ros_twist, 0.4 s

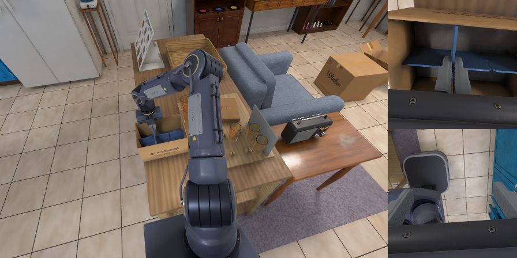R 370 -317 594, 0 0 -100, 0 -100 0, 110. L -64 671 119, 0 0 -100, 100 1 0, 2. Base. Head 76 52. Camera -10 75 828, 15 60 -78, 97 -25 0

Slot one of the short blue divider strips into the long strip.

right_twist: {linear: {x: 0.000, y: 0.000, z: 0.000}, angular: {x: 0.00, y: 0.00, z: 0.00}}
right_gripper: {position: 0.110}
left_twist: {linear: {x: -0.007, y: 0.000, z: -0.059}, angular: {x: 0.00, y: 0.00, z: 0.00}}
left_gripper: {position: 0.000}
cmd_vel: {linear: {x: 0.000, y: 0.000}, angular: {z: 0.000}}
head: {pan: 0.00, tilt: 0.00}
